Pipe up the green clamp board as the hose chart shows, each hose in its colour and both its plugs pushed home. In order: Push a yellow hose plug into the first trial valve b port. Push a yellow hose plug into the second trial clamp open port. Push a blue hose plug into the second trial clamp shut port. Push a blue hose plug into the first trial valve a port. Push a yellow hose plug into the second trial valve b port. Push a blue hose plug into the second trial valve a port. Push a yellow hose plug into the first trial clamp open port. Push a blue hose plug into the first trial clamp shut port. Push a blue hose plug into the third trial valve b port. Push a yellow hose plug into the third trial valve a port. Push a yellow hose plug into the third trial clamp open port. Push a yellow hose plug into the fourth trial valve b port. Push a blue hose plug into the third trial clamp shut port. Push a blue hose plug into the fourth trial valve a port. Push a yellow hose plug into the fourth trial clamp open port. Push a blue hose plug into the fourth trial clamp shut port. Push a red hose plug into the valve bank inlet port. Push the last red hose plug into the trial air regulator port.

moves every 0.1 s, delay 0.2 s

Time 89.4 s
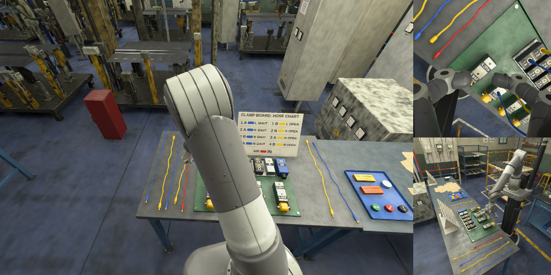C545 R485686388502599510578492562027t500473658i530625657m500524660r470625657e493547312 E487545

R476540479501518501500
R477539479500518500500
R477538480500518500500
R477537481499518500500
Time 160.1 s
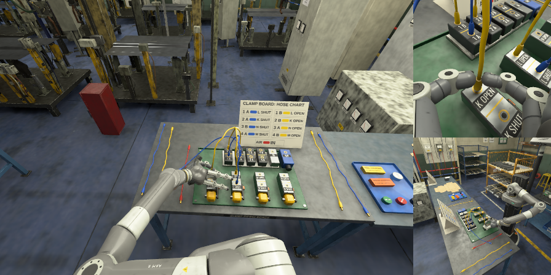C545 R510703387571547553563491423006t500480658i530621661m500509660r470623658e436639260 E487545

R500502500t500515492i500493505m500480487r500492507
R499504499t500513493i500492506m500482488r500492506
R499506499t500510495i500493505m500485492r500492505
R499508500t500512493i500493504m500482489r500492505
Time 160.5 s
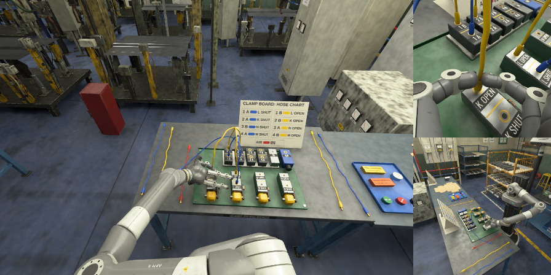C545 R510703387571547553563492423002t500482657i530615665m500508659r470615665e436640260 E487545

R500510500t500514492i500496502m500479487r500492505
R500512500t500516491i500497502m500477484r500492505
R500509500t500518490i500494503m500474482
R500509500t500519488i500494503m500472479
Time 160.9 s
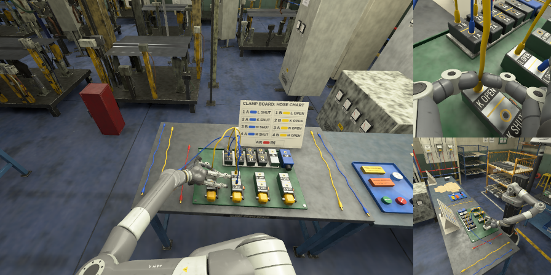C545 R510705388571547553563492423002t500483657i530606671m500509659r470605672e436642260 E487545

Ri500497501
R500509499t500519489i500496502
Ri500496502
hold
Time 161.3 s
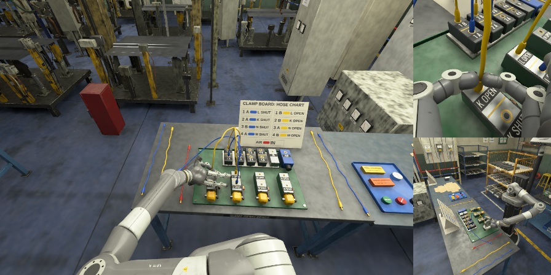C545 R510705388570547554564492423002t500483657i530601674m500509659r470600675e436641261 E487545

Rt500518489m500472480
R500506500t500512493i500506497m500481487r500506496
R499502500t500500498i500517490m500500497r500517489
R495499496t500491501i500522486m500514501r500518488
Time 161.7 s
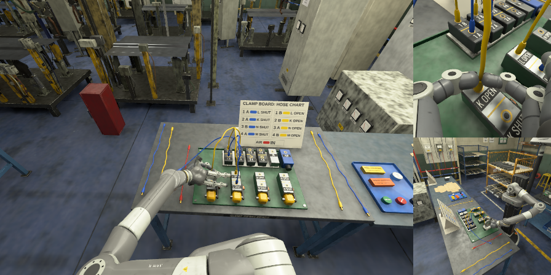C545 R510705388570547553564492423002t500483657i530598675m500509659r470601674e436641261 E487545

R489494491499501501500t500490501i500520486m500516501r500515489
R480486485497501503500t500490501i500512490m500515502r500511491
R474479482495501506500t500495501i500506494m500506501
R470473481492501510500t500499500i500504496
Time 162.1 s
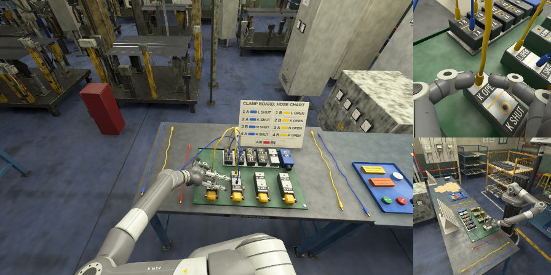C545 R505701384570550552563492423025t500475658i530622660m500523660r470621660e435636257 E487545

R467469481489502512500i500503497m500499500
R467470483488503514500i500503497
R469470486488503514500i500503497
R470472489488503514500i500503497
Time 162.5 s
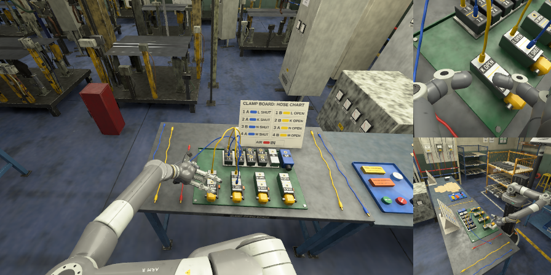C545 R491690375560568542563492423028t500474657i530620661m500525660r470625657e436609254 E487545

R471474492488504515500i500503497
R471475495488504515500i500503497
R472476499488503515500i500503497
R471479504488504515500
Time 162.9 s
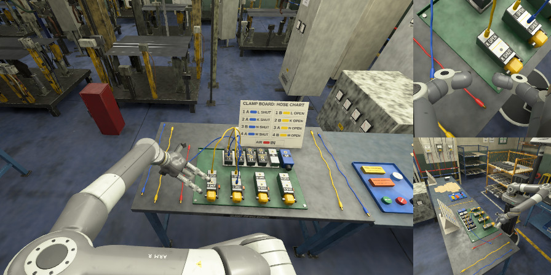C545 R477678371545585526561492421027t500474657i530617663m500524660r470625657e442585260 E487545

R471483512488505514500
R472491527490505513500
R475501540492506512500i500506495
R482512546495506509500
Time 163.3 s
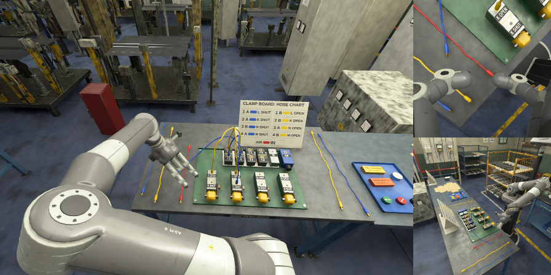C545 R464671376527596509558491419027t500474658i530616665m500524660r470625657e448573276 E487545

R491521547497505506500
R502531541497502506500i500505496
R511538532496499508500i500505496
R517543515494497512500i500505496
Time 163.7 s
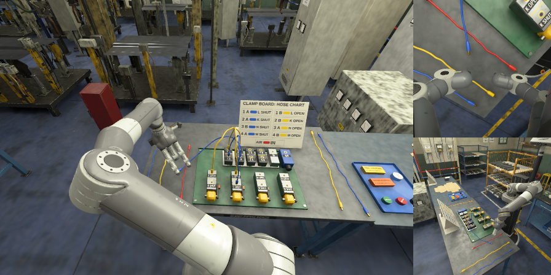C545 R459680395519598501553491416027t500474658i530619662m500524660r470625657e451582300 E487545

R517545501493496513500i500504496
R509546500495497510500
R500546506497499506500i500503497
R495541508499500503500e500528517
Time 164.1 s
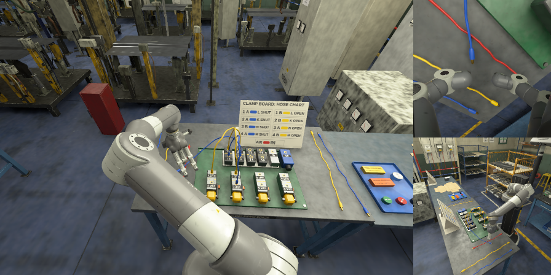C545 R464699398503600492558491419027t500474658i530622660m500524660r470625657e457587315 E487545

R496534507
R498525504501500501500i500504496
R499519502
R500511501
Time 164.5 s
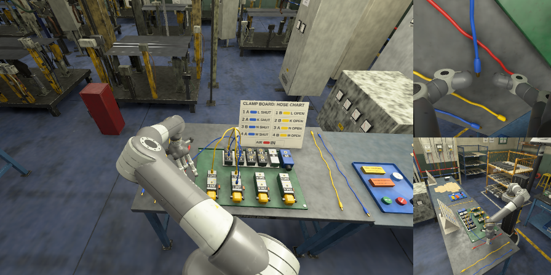C545 R463715401501599490559491419027t500474658i530622659m500524660r470625657e458598321 E487545

Ri500504496
hold
hold
R498509498500498500500
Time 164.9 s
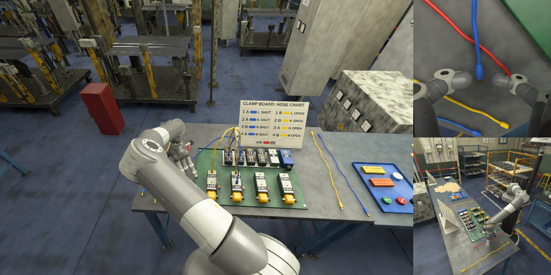C545 R463718401501600490559492419027t500474658i530622660m500524660r470625657e457600322 E487545

R496518497500496500500
R497520497500496500500
R498515498500496500500
R498508499
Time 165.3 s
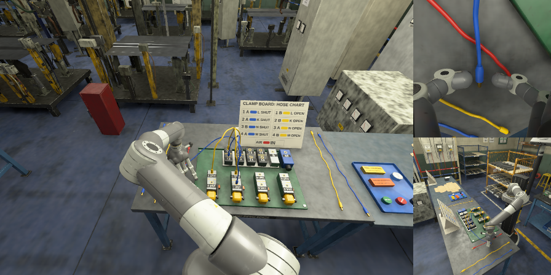C545 R462724400501600490562492422027t500474658i530622660m500524660r470625657e457603323 E487545

R499502500
Ri500502498
Ri500503497
Rt500504500m500496500
Rt500505500i500503497m500495500
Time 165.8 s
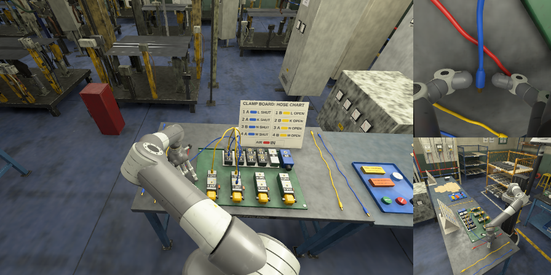C545 R461726400501600490564492423027t500474658i530622660m500524660r470625657e457604323 E487545

Rm500495500
Rt500503500m500495500
Rt500503500m500495500
Rt500503500m500495500
Rt500503500m500495500
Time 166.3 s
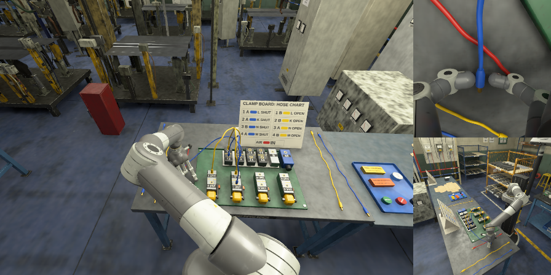C545 R461726400501600490564492423016t500478658i530622660m500518660r470625657e457604323 E487545

Rt500504500m500495500
Rt500499500m500499500
Rt500506496i500501499m500489494r500498502
Rt500513492i500498502m500479486r500495505
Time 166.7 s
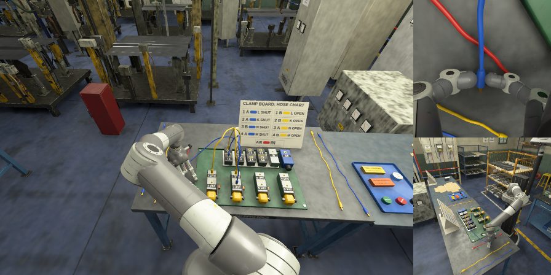C545 R461726400501600490564492423009t500481658i530622660m500514661r470625657e457604323 E487545

Rt500518488i500494505m500472479r500491508
Rt500516490i500492507m500477484r500491507
Rt500515492i500491507m500478487r500492506
Rt500513494m500481489r500493505
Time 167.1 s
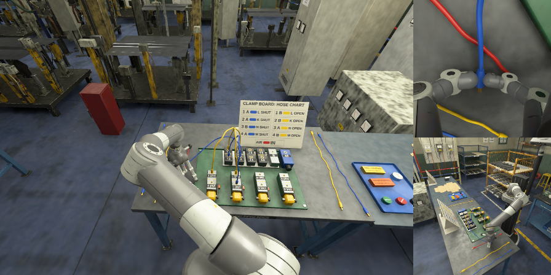C545 R461726400502599490564491423006t500482657i530620661m500511659r470618663e457604323 E487545

Rt500510495i500494505m500484491r500494504
Rt500508496i500496503m500487493r500496502
R499500500t500505497i500498502m500491495r500499500
R501491501t500503498i500499501m500495497
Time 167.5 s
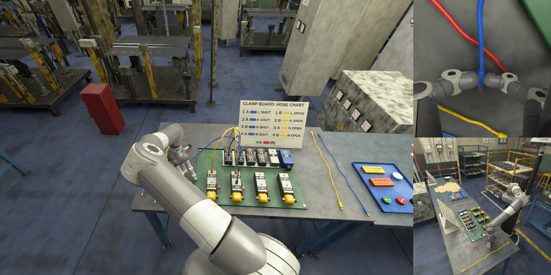C545 R461725400502599490563491423005t500483657i530617663m500512660r470610669e457605323 E487545

R504478501502500501500t500502499i500499500m500496498r500504497
R505465499503500499500i500503498r500506496
R503456495503500497500i500504497r500506496
R499452491505501494500t500504498m500494497
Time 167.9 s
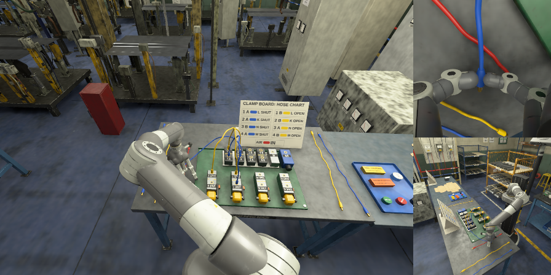C545 R462719400502600492564492423006t500482657i530615665m500512660r470611667e456598320 E487545

R496450488507501491500m500493497e483477458
R492450487510501488500
R491450490511501487500t500505498m500492496r500499501
R497452501511500487500t500506497i500499501m500491495
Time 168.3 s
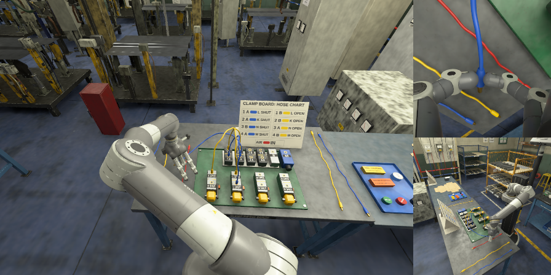C545 R462698396511599501562494422006t500482658i530619662m500512660r470616664e450587303 E487545

R506454510511499488500
R519460504512498488500t500507497m500489494r500498501
R529465491512497487500
R535473478513497486500t500508496i500499501m500488493r500498501
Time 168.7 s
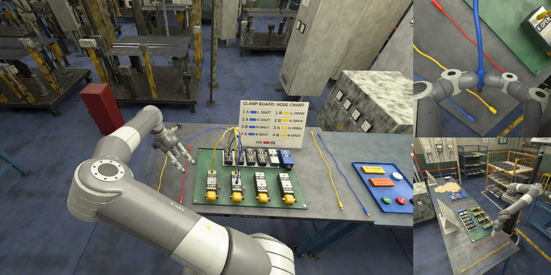C545 R463677397528594518562497421006t500483658i530619662m500511660r470615665e446583287 E487545

R538483472513498486500
R539494471513498486500t500509495i500498501m500486492r500498502
R540504473513497485500
R541516477512496486500i500499501m500485491r500497502
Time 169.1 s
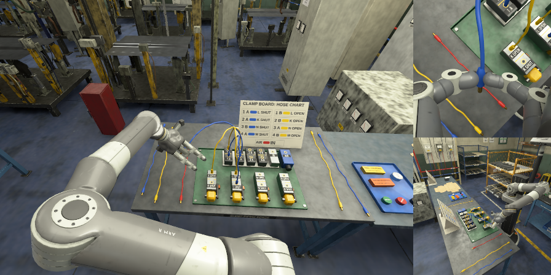C545 R478667388544582537565499424005t500483658i530618663m500512660r470612666e441586265 E487545

R540526481512495487500t500510494i500495503m500484490
R538534486512495488500
R535537489511495489500t500511494i500497502m500483489r500498501
R531539492509495491500i500495503m500482489
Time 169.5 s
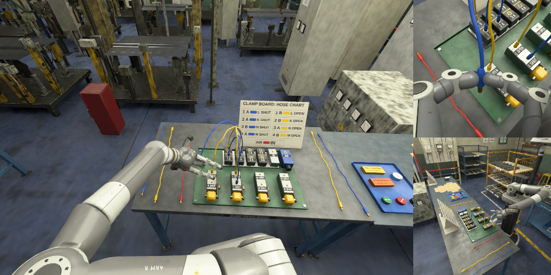C545 R496675379555564553570500429005t500483658i530613666m500512660r470609669e437603249 E487545

R526540495507496494500
R519537497505497496500t500512493i500495503m500480488r500498501
R513532498504497497500
R507525498502498498500t500513492i500498501m500479486r500497502
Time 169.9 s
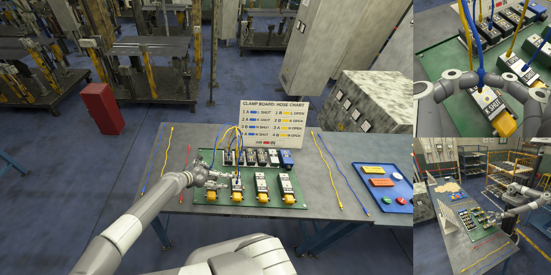C545 R508692376558550564574500433005t500483658i530608669m500512660r470608669e436622246 E487545

R504518499i500497501
R502510500t500514492i500497502m500478485r500498502
R501504500500500500500
Rt500515491i500498501m500477484r500497501
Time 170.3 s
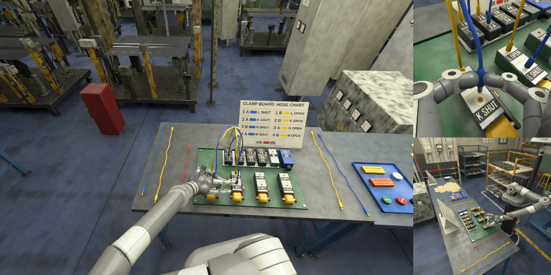C545 R512701376557547567576500435005t500483658i530604671m500511661r470605671e436630246 E487545

Ri500498501m500476483r500499500
R499500499t500515490i500498501r500498501
R496503495t500516490i500497502m500475482r500497502
R494505492i500495502r500495503
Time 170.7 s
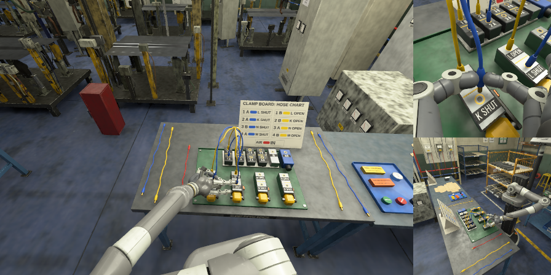C545 R512702376557547567576500435005t500483658i530602673m500511661r470603672e436631245 E487545

R496506494t500515491i500495502m500477484r500495502
R499506499t500514491i500496502
R502506502t500514492i500498501m500478485r500497501
R502505502t500513492i500498501r500498501
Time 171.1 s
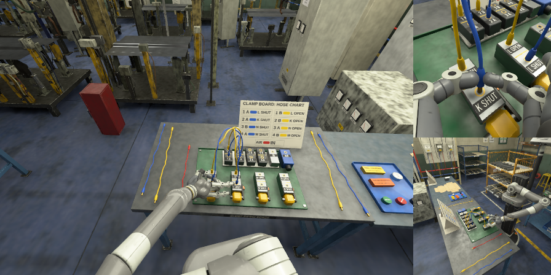C545 R510704373557547567576500435005t500483658i530597675m500511661r470598675e437634241 E487545

Rm500479486
hold
hold
Rr500499500
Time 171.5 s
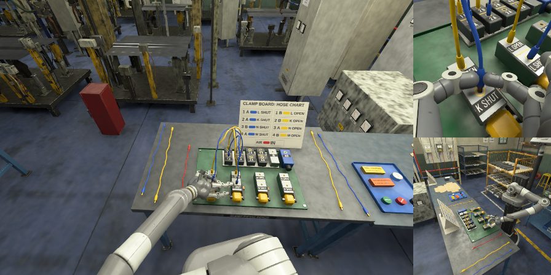C545 R510705374557547567576500435005t500483658i530595676m500511660r470595676e437635242 E487545

Rt500512493
Rm500480487
R499501499
R496500496
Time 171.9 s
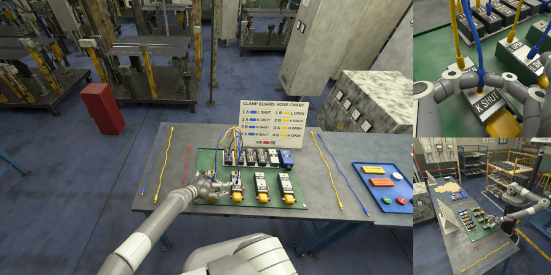C545 R510705374557547567576500435005t500483658i530595676m500511660r470594676e437635242 E487545

R494500493
R492500491
R491501490
R492502491
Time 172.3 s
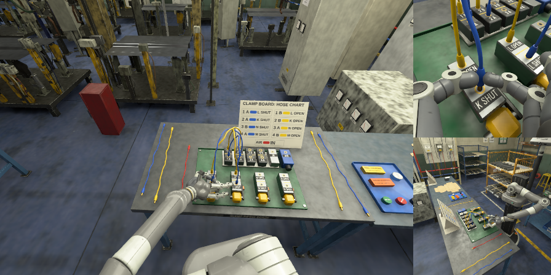C545 R508705372558546567576501435005t500483659i530595676m500511661r470594676e438637238 E487545

R494503494
R497504498
R500504501
R502503503
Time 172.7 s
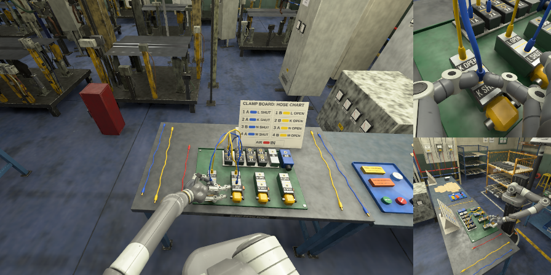C545 R506705369558547567576500435005t500483659i530595676m500511661r470594676e440638234 E487545

R503504504
R503504504
R502503503
hold
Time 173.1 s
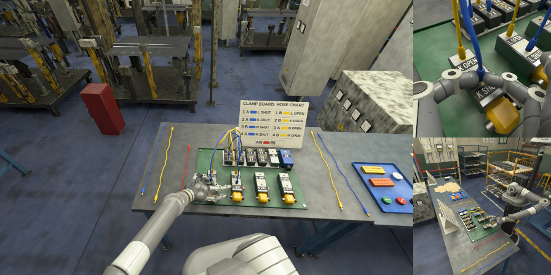C545 R507707371557547567576500435005t500483659i530595676m500511661r470594676e439638236 E487545

hold
Rt500511493m500484489
R500499501t500504498m500493497
R501497501t500499500m500501500
R502494502t500498500m500502500
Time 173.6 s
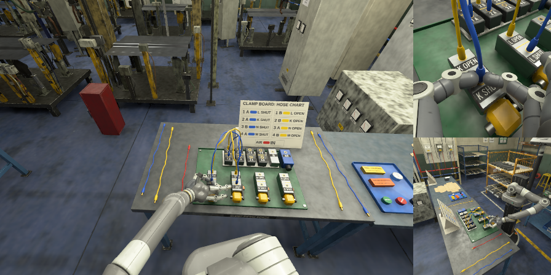C545 R507707371557547567576500435005t500483659i530595676m500511661r470594676e439638237 E487545

R504490503t500496500m500504500
R505488504t500495500m500505500
R503492502t500490501i500513493m500510500r500513493
Rt500494499i500517491m500508499r500517491
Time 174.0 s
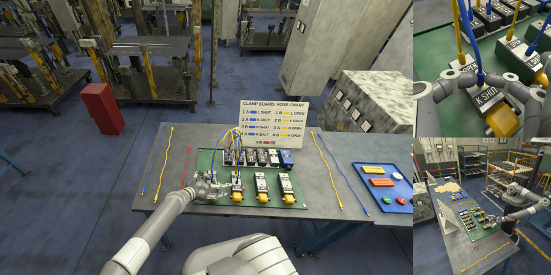C545 R509703372557547567576500435012t500479659i530595676m500515661r470594676e438634239 E487545

Rt500498499i500517490r500521487
Ri500515490r500517489
R501500501t500508499i500514489m500495500r500515489
R501500502m500495500r500509493
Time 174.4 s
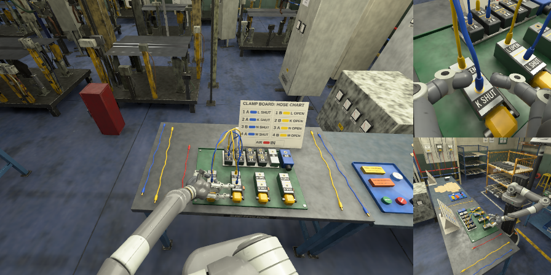C545 R509702372557547567576500435025t500475658i530614665m500522660r470616664e438634239 E487545

R501500502t500505500i500506495m500495500
R501500502t500503500m500495500
Rt500502500m500495500
Rt500503500m500495500
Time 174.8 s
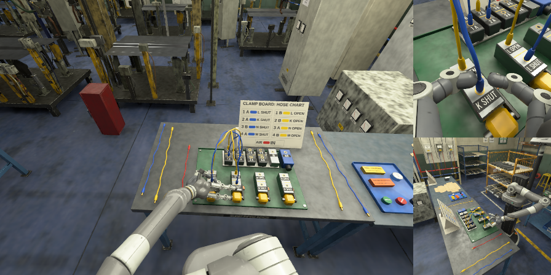C545 R509702373557547567576500435012t500481658i530625657m500517660r470625657e438633240 E487545

Rt500504500m500495500
Rt500504500m500495500
R500501500t500499500m500495500
R500503499t500505497i500497503m500490495r500497503
